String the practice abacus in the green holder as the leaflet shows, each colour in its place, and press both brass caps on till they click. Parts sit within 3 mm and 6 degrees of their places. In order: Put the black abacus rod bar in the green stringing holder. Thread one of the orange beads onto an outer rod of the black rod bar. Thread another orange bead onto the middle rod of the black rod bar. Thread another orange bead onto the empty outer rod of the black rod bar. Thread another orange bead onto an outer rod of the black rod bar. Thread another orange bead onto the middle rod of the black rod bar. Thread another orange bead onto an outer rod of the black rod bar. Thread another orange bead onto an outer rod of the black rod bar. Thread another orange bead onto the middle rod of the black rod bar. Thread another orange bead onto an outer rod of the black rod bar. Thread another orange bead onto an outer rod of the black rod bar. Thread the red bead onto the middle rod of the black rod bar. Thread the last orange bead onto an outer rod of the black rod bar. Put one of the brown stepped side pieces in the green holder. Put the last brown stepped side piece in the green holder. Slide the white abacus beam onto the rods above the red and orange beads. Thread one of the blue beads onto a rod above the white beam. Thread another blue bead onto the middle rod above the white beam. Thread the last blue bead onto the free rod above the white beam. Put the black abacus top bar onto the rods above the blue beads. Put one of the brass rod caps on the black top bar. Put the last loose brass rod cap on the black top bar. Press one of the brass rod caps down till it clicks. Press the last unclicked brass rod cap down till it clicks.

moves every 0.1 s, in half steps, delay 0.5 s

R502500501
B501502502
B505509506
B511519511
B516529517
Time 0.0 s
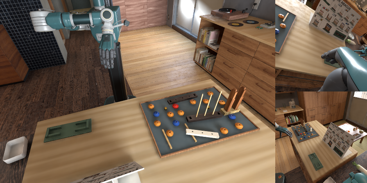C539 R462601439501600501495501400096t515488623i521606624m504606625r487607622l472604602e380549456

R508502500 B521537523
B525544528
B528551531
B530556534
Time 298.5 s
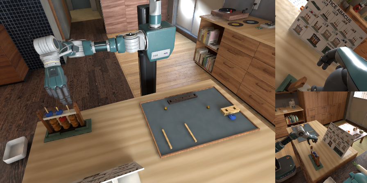C539 R423607373500600500534500406046t515516624i524578626m507577625r490540566l478540559e404593468

R614512506500482500500
R614514506500482500500
R614516506500482500500
R614516506499482498500
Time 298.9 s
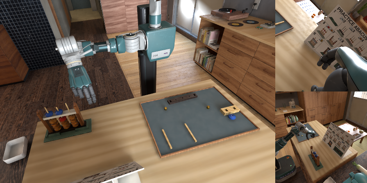C539 R447609373499600500546500411046t515516624i524578626m507577625r490540566l478540559e405593463

R614516506499480498500
R614518506500480500500
R613518504500482500500
R613518504500482500500
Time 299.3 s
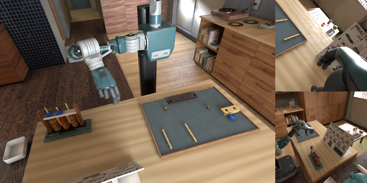C539 R470611374499600500557500418046t515516624i524578626m507577625r490540566l478540559e409593453

R614518506500482500500
R612520507500482500500
R612520507499482498500
R612522507499482498500
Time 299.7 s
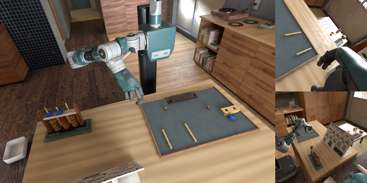C539 R493615375500600500568500427046t515516624i524578626m507577625r490540566l478540559e416595439

R612522507500482500500
R611522505500480500500
R611520505499480498500e567460457
R612522507498482499500e570456462
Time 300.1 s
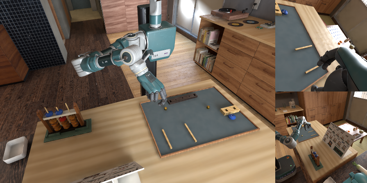C539 R516619375499600500577501436046t515516624i524578626m507577625r490540566l478540559e428598424

R609520505498484499500e581480461
R612526507500482500500
R611524503500482500500
R611524505498482499500
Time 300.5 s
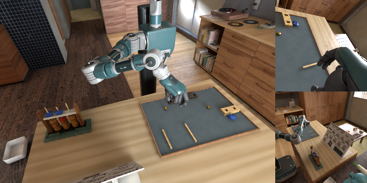C539 R539624376499600501585501447046t515516624i524578626m507577625r490540566l478540559e444601412

R611526505498482499500
R609528505499482498500
R609528505499482498500e600510495
R609530505498482499500
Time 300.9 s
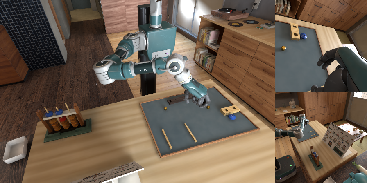C539 R562629377499600501591501459046t515516624i524578626m507577625r490540566l478540559e461596404

R605530504498482501500
R595532505500484500500
R571528503499488498500
R545522504498492499500
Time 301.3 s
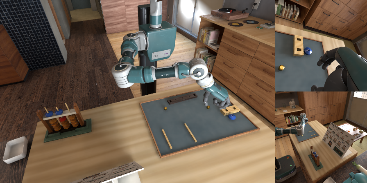C539 R585635377499600501596501471046t515516624i524578626m507577625r490540566l478540559e483599400

R519512503
R507504502
hold
hold
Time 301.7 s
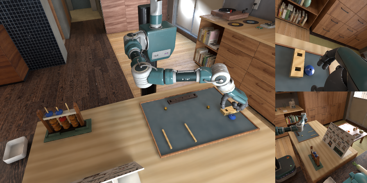C539 R609642378499600501599501485046t515516624i524578626m507577625r490540566l478540559e508602403

hold
hold
hold
R498500501
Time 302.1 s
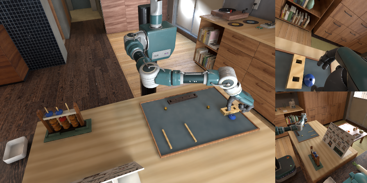C539 R613645378499600500599501488046t515516624i524578626m507577625r490540566l478540559e511603403

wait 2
R501498504
hold
R499508504
R497524505
R497538505
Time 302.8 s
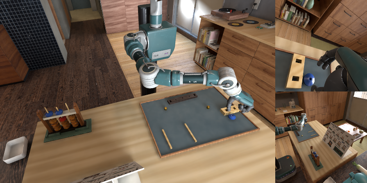C539 R612645378500600500599500488046t515516624i524578626m507577625r490540566l478540559e510603403

R497542505
R499542504
R499536504
R501526504e501512504
R501512502e501504502
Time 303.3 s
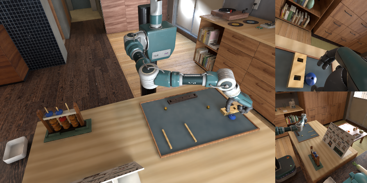C539 R612648379500600500599500488046t515516624i524578626m507577625r490540566l478540559e510604403

hold
hold
hold
Rt500505500i499494499m500495500
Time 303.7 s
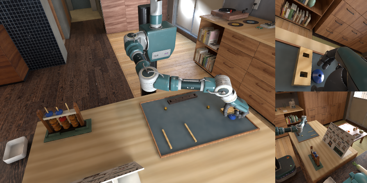C539 R612656379500600500599500488046t515516624i524578626m507577625r490540566l478540559e509609404

hold
Ri500494500m500495500
Rt500504500i500496500m500495500
Ri500496500m500495500
Rt500503500i500497500
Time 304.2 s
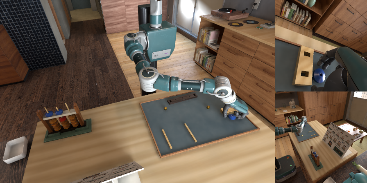C539 R612657379500600500599500488046t515516624i524578626m507577625r490540566l478540559e509609404

Rt500503500
Rt501506499i500497500m499497499r500500499
Rt501516496i499492498m499492497r500500497l501500498
Rt502523493i499489497m499488496
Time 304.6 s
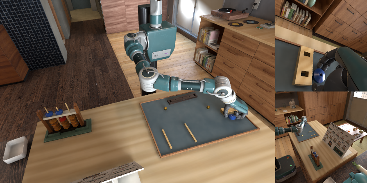C539 R612657379500600500599500488035t515521624i524571625m507571625r490540566l478540559e509609404

Rt501519495i499491498m500490497r500500497l501501497
Rt501516496i499492498r500500497
R499490502t501513497i499494499m500492498r500500497l500500498
R495474504500502500500t500510498i499496499m500494498r500500497l500500498
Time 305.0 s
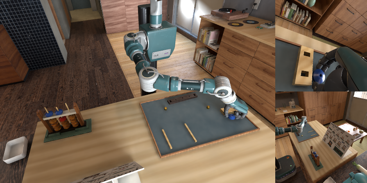C539 R612657379500600500599500488029t515524624i524568625m507568625r490540566l478540559e509609404

R478460502499506498500t500506499i499498500m500495499r500500497l500500498
R451454501499510498500t500504500i499499500m500496499l500501498
R423456500500514500500t500503500m500497499r500501498l500501498e423476484
R405458501502518501500t499502499i500500499m500498499r499502500l500500499e405474487
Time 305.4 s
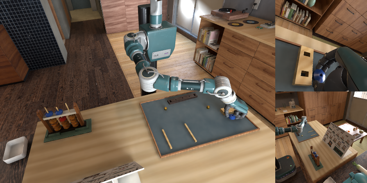C539 R612657379500600500599500488025t515527624i524566625m506567625r490540562l479540556e509609404

R396458500502518501500t499501499l500499501e398478493
R392462501500518500500i500501500r500501503l501499502e394484500
R392462501500520500500t500503499r500500503l501499503e398482507
R390464501501520502500t501508499i500497500m500496499r500500502l501500501e396480514
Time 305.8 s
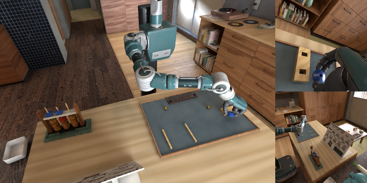C539 R607650379501600500599499484026t515525624i523566625m506567626r490540559l479541554e503607402

R390466501501520502500t501512498i500495499m500494498r500500498l500501499
R390470501502518501500t501511498
R392466501502518499500t500509498l500500498
R390468499501520502500t500506499i499497500m500495499r500501497l500501498
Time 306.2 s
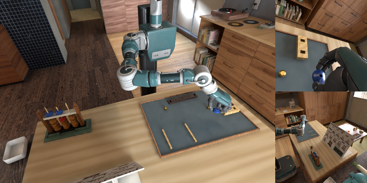C539 R586642378501600500596499471028t514524624i524567625m506567625r490542559l478540554e482602400

R390470499501520502500t500504499i499498500m500496499r500501498e408482544
R390470501501520502500t500503500i499499500m500497499r500501500l501500500
R390470501500520500500t500502500r500500502l501499502
R390470501500520500500t500502500i500500499r500499503l500499503
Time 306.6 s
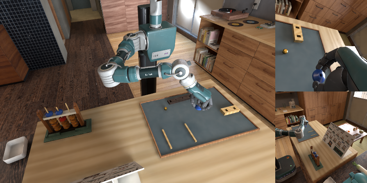C539 R563635378501600500591499458026t515526624i524566625m506567625r490541559l479541554e461598404

R390472499501518502500m500498500r500499503l500499503
R390472499501518502500t500502500i500501500r500499503
R390474499501520502500r500499503l500499502e435490572
R390474499500520500500e440490575
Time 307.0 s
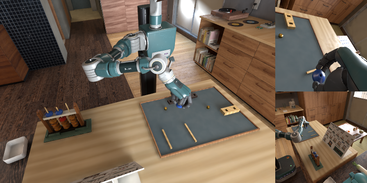C539 R540629377501600500584499445027t515525624i523566626m506567625r490542557l478541552e441596413

R390474499500520500500t500501499m500499499l500500502e446494575
R388478500502520501500r500500501e454498573
R388476500501520502500
R390476499500520500500t500504500i500499500m500498500
